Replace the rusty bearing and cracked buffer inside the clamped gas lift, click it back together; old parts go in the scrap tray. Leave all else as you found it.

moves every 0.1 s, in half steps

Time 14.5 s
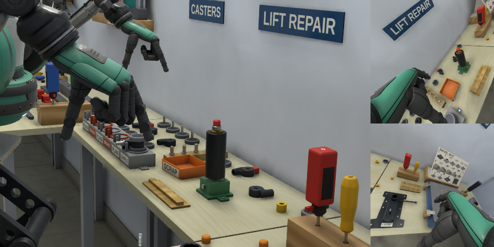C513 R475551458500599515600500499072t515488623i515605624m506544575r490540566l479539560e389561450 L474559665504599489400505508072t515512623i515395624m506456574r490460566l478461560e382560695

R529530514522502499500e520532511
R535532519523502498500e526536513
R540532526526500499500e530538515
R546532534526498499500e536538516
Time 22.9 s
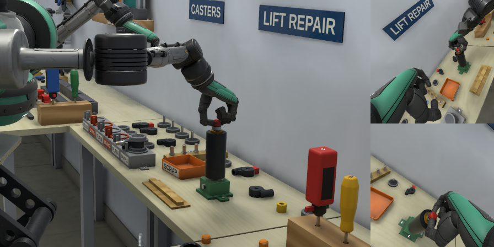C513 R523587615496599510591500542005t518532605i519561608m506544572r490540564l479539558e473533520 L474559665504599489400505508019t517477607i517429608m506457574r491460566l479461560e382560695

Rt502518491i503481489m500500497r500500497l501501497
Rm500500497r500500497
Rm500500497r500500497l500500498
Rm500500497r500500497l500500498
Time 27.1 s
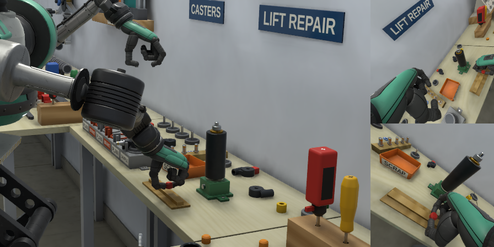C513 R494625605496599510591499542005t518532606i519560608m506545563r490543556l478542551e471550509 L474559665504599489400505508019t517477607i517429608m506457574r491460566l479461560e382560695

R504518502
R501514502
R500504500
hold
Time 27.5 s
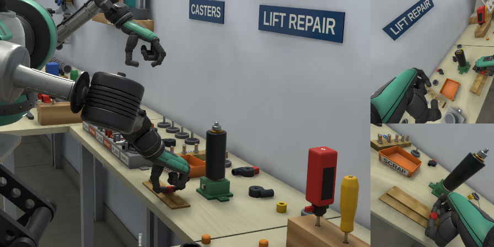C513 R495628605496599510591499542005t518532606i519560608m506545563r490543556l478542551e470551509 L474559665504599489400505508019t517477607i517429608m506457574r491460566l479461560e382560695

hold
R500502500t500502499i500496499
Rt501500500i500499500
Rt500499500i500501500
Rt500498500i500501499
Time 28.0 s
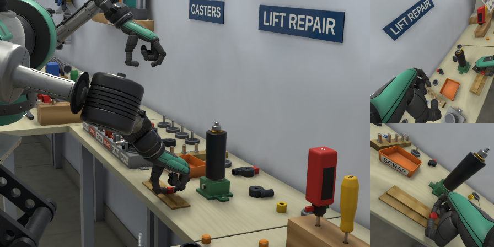C513 R495628605496599510591499542006t519532607i518561609m506545563r490543556l478542551e470552509 L474559665504599489400505508019t517477607i517429608m506457574r491460566l479461560e382560695

Rt499497500i500502499
Rt500497500i500502500
Rt499495500i499505500m500499504r500498504l501498502
R500496500t499498500m500499506r500499503l501497503
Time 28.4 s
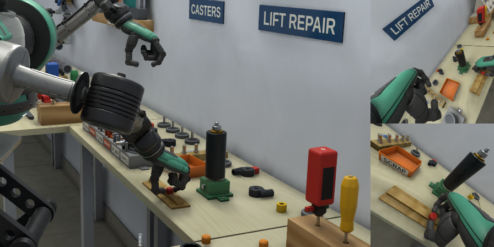C513 R495628605496599510591499542011t518528607i518564608m506545563r490543557l478541551e470552509 L474559665504599489400505508019t517477607i517429608m506457574r491460566l479461560e382560695

R500482500m500500507r500498507l500498505
R500464500m500500506l500499504
R502440499m500500505r500500504e507462493
R502420499m500499504r500500502l501500502e509450491
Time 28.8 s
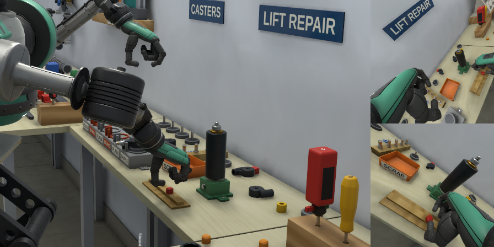C513 R495621605496599510591499542013t517527607i517567608m506544572r490541563l478539557e471547508 L474559665504599489400505508019t517477607i517429608m506457574r491460566l479461560e382560695

R503406500r500500502l501500502e506448491
R506400501m500500501e503448490
R513398505r500500502l500500502e502448496
R523400508498502501500e501452502
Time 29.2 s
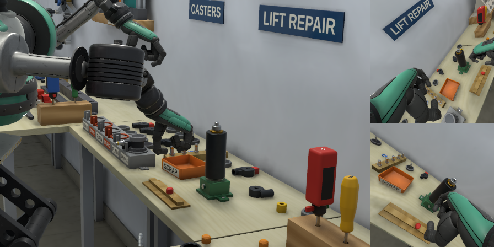C513 R496600606496599510591499542013t517527607i517567608m506543574r490541565l479539559e472536506 L474559665504599489400505508019t517477607i517429608m506457574r491460566l479461560e382560695

R539406514e501456512
R552416522e501460522
R568434528r500499500
R581452531499500498500
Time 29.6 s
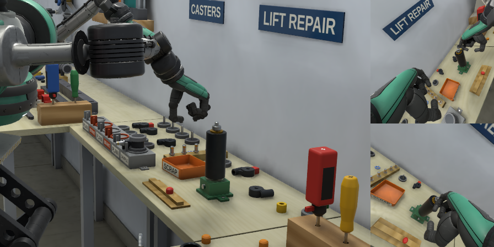C513 R507582610495599510591500542013t517527607i517567608m506543574r490541566l478539560e472528511 L474559665504599489400505508019t517477607i517429608m506457574r491460566l479461560e382560695

R586484532
R578512531
R547538518
R516550506
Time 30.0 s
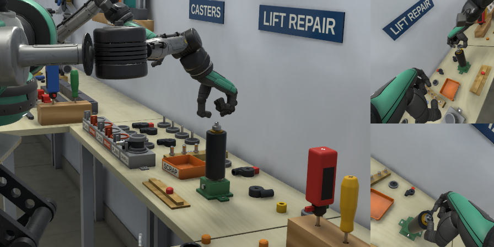C513 R522583615495599509591501542013t517527607i517567608m506543574r490540566l479539560e473531520 L474559665504599489400505508019t517477607i517429608m506457574r491460566l479461560e382560695

R502544499e500514500
R499528498
R499512498
hold
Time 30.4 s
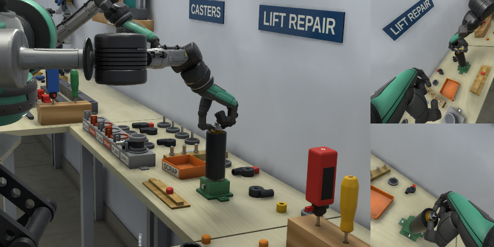C513 R523590615496599509591500542013t517527607i517567608m506543574r490540566l479539560e473534521 L474559665504599489400505508019t517477607i517429608m506457574r491460566l479461560e382560695

hold
hold
R500500500t501505500i501494500
hold
R500502500i500494500
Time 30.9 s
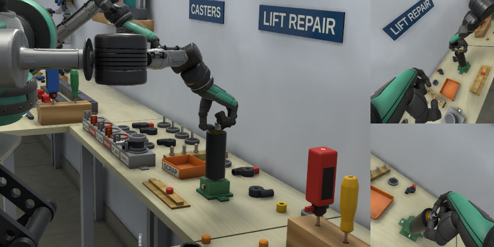C513 R523590615496599509591500542009t518530607i518564609m506543574r490540566l479539560e473534521 L474559665504599489400505508019t517477607i517429608m506457574r491460566l479461560e382560695

Rt500502498i500496497
Rt501510494i502488493m500500498r500501498l501501498
Rt502518490i504482488m500500497r500500497
Rt502520490i504480488m500500497r500500497l501500497
Rt502521489i504479488m500500497r500500497l501500497
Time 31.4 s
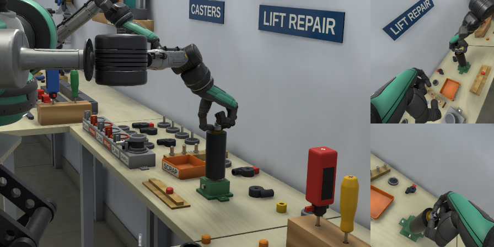C513 R523590615496599509591500542006t518531605i518562607m506544571r490540564l479539558e473534521 L474559665504599489400505508019t517477607i517429608m506457574r491460566l479461560e382560695

R499496498m500500497r500500497
Rm500500497r500500497l500500498
Rm500500497r500500497l500500498
hold
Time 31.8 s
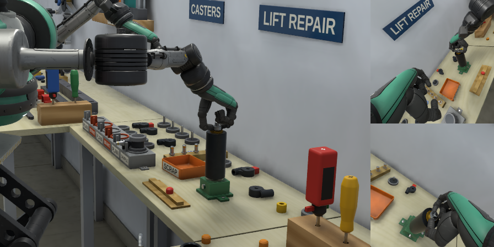C513 R522590615496599509591500542005t518532606i519562608m506544568r490540560l479539555e473534521 L474559665504599489400505508019t517477607i517429608m506457574r491460566l479461560e382560695

Rm500500497r500501497l500501498
hold
hold
R499494498m500501498r499501499l500501498
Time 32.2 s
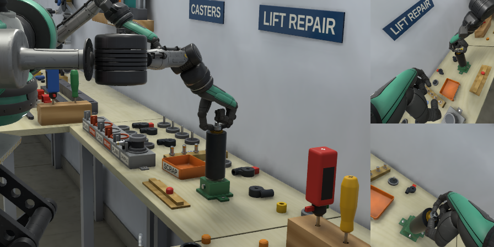C513 R522590615496599509591500542005t518532606i519562608m506544565r490541557l479540552e473534521 L474559665504599489400505508019t517477607i517429608m506457574r491460566l479461560e382560695

R499488498
R499484498
R499482498m500501499r500501499
R500488497
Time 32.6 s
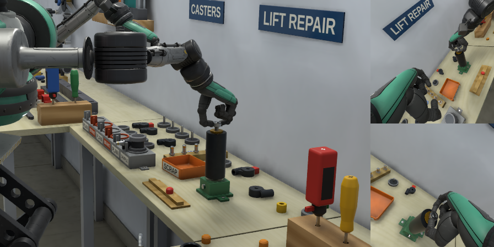C513 R522588615496599509591500542006t518533606i519562608m506545563r490542556l478541551e473533520 L474559665504599489400505508019t517477607i517429608m506457574r491460566l479461560e382560695

R502488499
R502488499
R500486497
R499480498
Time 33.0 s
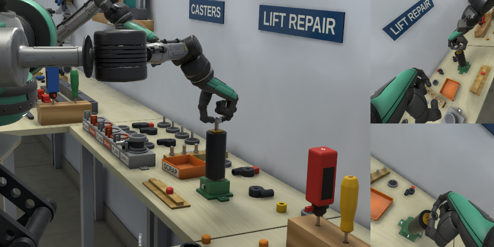C513 R523585615496599509591500542006t518533606i519562608m506545563r490542556l478541551e473532520 L474559665504599489400505508019t517477607i517429608m506457574r491460566l479461560e382560695

R500478500
R500486500
R498494501
hold
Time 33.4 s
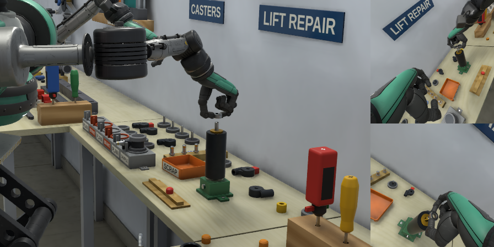C513 R522582615496599509591500542006t518533606i519562608m506545563r490542556l478541551e473531520 L474559665504599489400505508019t517477607i517429608m506457574r491460566l479461560e382560695

hold
R500488500t503517491i503481488r500501499l500501500
R497480495t502513494i502484491
R479480481t502511495i502487493
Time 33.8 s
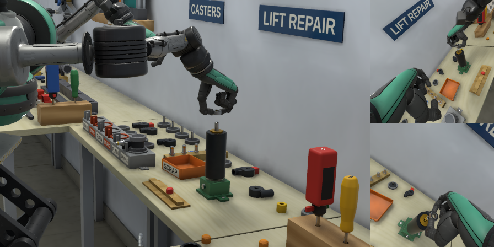C513 R522580614496599509591500542006t518532606i518562608m506545563r490543556l478542551e473530520 L474559665504599489400505508019t517477607i517429608m506457574r491460566l479461560e382560695

R455492464t501509496i502489494e499484450
R438516451500502500500t501508497i501490495
R431542444t501507497i501491495
R435564446501502502500t500506497
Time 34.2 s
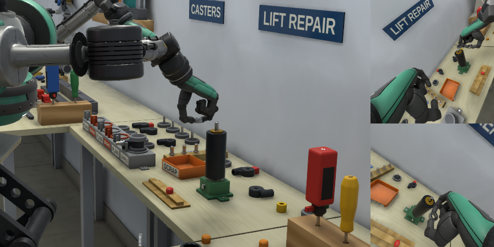C513 R509585604497599510591499541007t519531606i518562608m506545563r490543556l478542551e472529507 L474559665504599489400505508019t517477607i517429608m506457574r491460566l479461560e382560695

R443578454i501492496
R454590466t500506497e495536469
R464598474500500503500e496538483
R476602483t500505498i501493497e495548493
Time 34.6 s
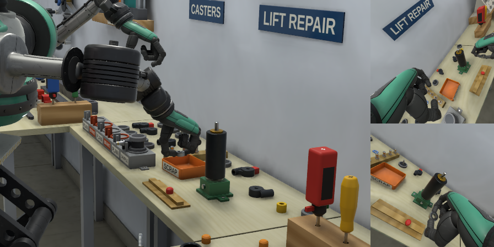C513 R500605597496599510592500540007t518531606i518562608m506545563r490543556l478542551e471537500 L474559665504599489400505508019t517477607i517429608m506457574r491460566l479461560e382560695

R485602489e496552501
R494598495e496552508
R499586498e495546511
R498562501e495534511
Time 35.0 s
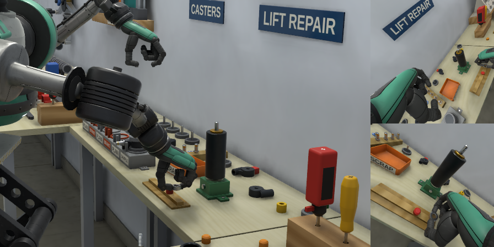C513 R499625596496599510592500540008t518531606i518562608m506545563r490543556l478542551e470548501 L474559665504599489400505508019t517477607i517429608m506457574r491460566l479461560e382560695

R497540500e497522507
R499518498
hold
hold
hold
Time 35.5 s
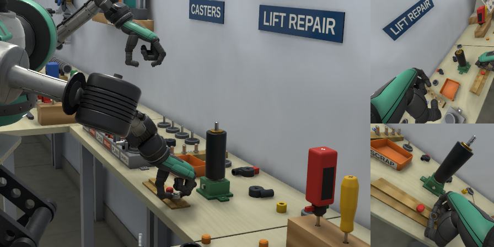C513 R498628596496599510592500539008t518531606i518562608m506545563r490543556l478542551e469551502 L474559665504599489400505508019t517477607i517429608m506457574r491460566l479461560e382560695

R500500500t500502499i501496498
Rt501500500i500499500
Rt500499500i500501500
R500500500t500498500i500501500
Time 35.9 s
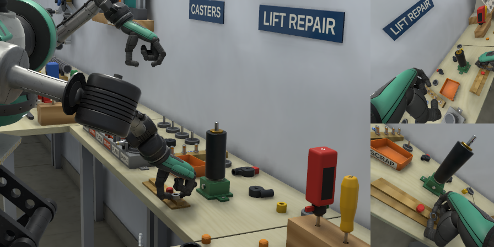C513 R498629596496599510592500539010t519530607i518564609m506545563r490543556l478542551e469551502 L474559665504599489400505508019t517477607i517429608m506457574r491460566l479461560e382560695

Rt499497499i500502499
Rt499497499i499502499
Rt499492501i499509499m500499504r500498504l500498503
R500496500t497489502i498513500m500498507l500499503
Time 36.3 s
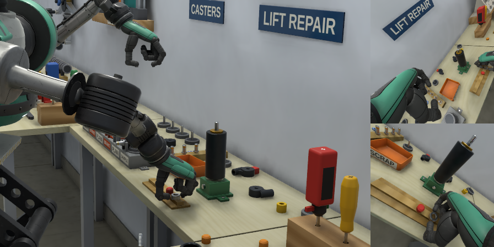C513 R498629596496599510592500539019t518523607i517570608m506545565r490542558l478541552e469551502 L474559665504599489400505508019t517477607i517429608m506457574r491460566l479461560e382560695

R500482500t497490502m500498507r500498507l501498506
R500464500t498494500m500499507l501499503
R500442500m500500505r500499504
R502424499r500500502l500500502e505456489
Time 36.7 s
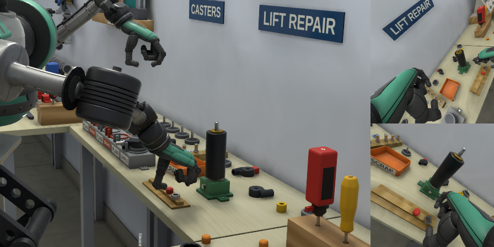C513 R499619596496599510592500540030t515515607i516578608m506543573r490540563l478540556e470548500 L474559665504599489400505508019t517477607i517429608m506457574r491460566l479461560e382560695

R504410502r500500502e505448494
R510404507499500498500r500500502e504448499
R516404513497500500500l500500502e505450507
R524406520497500500500r500500501e505450518
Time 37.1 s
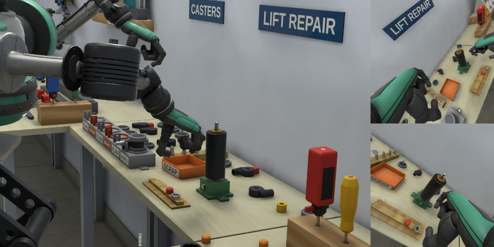C513 R501599598497600509592500540030t515515607i516578608m506543574r490540566l478540559e471536500 L474559665504599489400505508019t517477607i517429608m506457574r491460566l479461560e382560695

R534412530494500499500
R544418538493498497500l501499501
R552428546494498495500
R559440549494498495500
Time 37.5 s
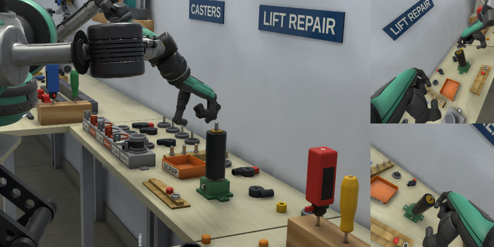C513 R511582607498600504591500541030t515515607i516578608m506543574r490540566l479539560e472528509 L474559665504599489400505508019t517477607i517429608m506457574r491460566l479461560e382560695

R561456552492498496500
R556474548492498496500
R540494536e497496551
R523510518
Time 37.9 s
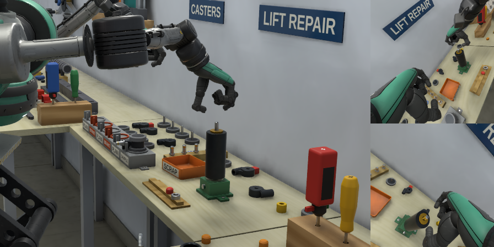C513 R521578615499600500591501542030t515515607i516578608m506543574r490540566l479539560e472526523 L474559666504599489400505508019t517477607i517429608m506457574r491460566l479461560e382560695

R511510505500500497500
hold
hold
hold
hold
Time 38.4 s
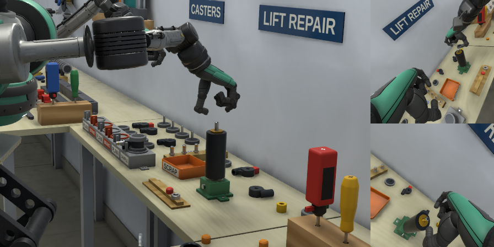C513 R522579615500600500591500542030t515515607i516578608m506543574r490540566l479539560e472527524 L474559665504599489400505508019t517477607i517429608m506457574r491460566l479461560e382560695

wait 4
Rt501500501i500501502m500500501
Rt502496508i501507510m499501512
R500500500t502487515i502517516m498513534
Rt498478514i505523513m499544547
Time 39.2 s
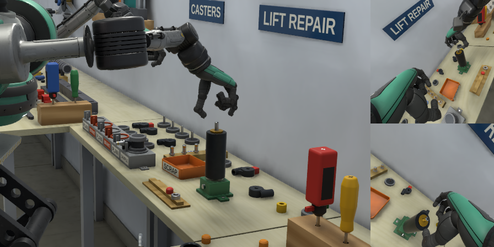C513 R522579615500600500591500542048t517507619i517592622m505548598r490540566l479539560e472527524 L474559665504599489400505508019t517477607i517429608m506457574r491460566l479461560e382560695

Rt498478508i505516507m501558538
Rt499486502i506506502m502549517
Rt500495500i504503500m502526502
Rt500498499
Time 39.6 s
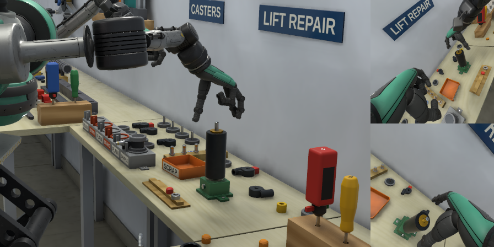C513 R522579615500600500591500542096t515489623i523604625m507605626r490540566l479539560e472527524 L474559665504599489400505508019t517477607i517429608m506457574r491460566l479461560e382560695

hold
R499506498t500506501i500494501m500494500
R497520500t500513502i500489501m500488500
R498536501t500514501i500490500m500488500
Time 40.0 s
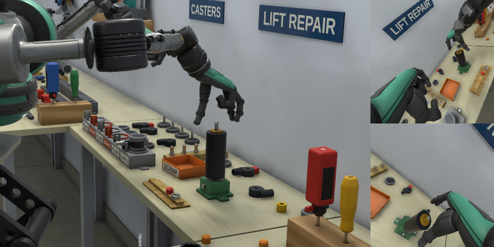C513 R522582615500600500591500542085t515496624i523595627m507597625r490540566l479539560e472528524 L474559665504599489400505508019t517477607i517429608m506457574r491460566l479461560e382560695

R498548501m500488500
R500548500i500494499m500490500
R499538498t499503499i500497500m500495500
R500522500t500504500i500496500m500496500
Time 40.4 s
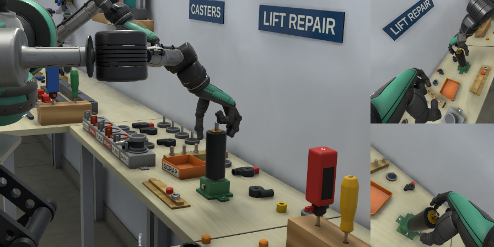C513 R522591615500600500591500542068t515505625i523588626m507587625r490540566l479539560e473533524 L474559665504599489400505508019t517477607i517429608m506457574r491460566l479461560e382560695

R500510500t500502500i500501500m499500500
Rt500509500i500496500m500495499r500500499l500500499
Rt500501500i500499500m500499500r499500500
Rt500506500i500497500m500496500r500500499
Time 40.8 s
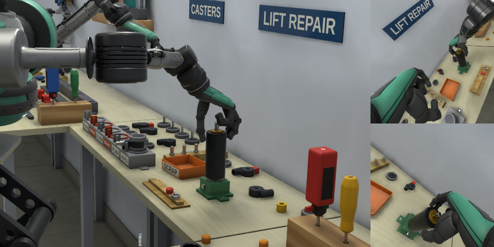C513 R522592616500600500591500542060t515510625i523586626m506584625r490540566l479539559e473533525 L474559665504599489400505508019t517477607i517429608m506457574r491460566l479461560e382560695

Rt500500499i500499500r500500501
Rt500503500i500496500m500495500l500500501
Rt500504500m500495500
Ri500496500m500495500
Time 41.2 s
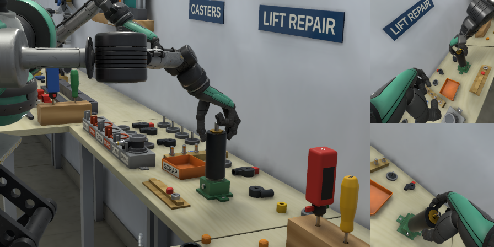C513 R522592616500600500591500542052t515514624i523583626m506579625r490540566l479539560e473533525 L474559665504599489400505508019t517477607i517429608m506457574r491460566l479461560e382560695

Rt500504500i500496500m500495500
Rt500504500i500496500m501500500
Rt500499500i500495500m500501500
Ri500495500
Rt500501500i500499500m500498500
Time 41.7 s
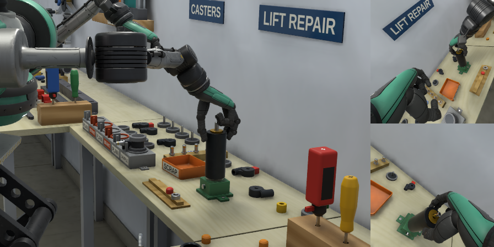C513 R522592616500600500591500542049t515514625i524578626m506579626r490540566l478539560e473533525 L474559665504599489400505508019t517477607i517429608m506457574r491460566l479461560e382560695

Rt500511499i500495499m500494499r500500498l500500498
Rt501520497i499491499m500490498r500500497l501500497
Rt501524495i499488498m499488497
Rr500500497l501501497
Rt501524495i499487498m500487497r500500497
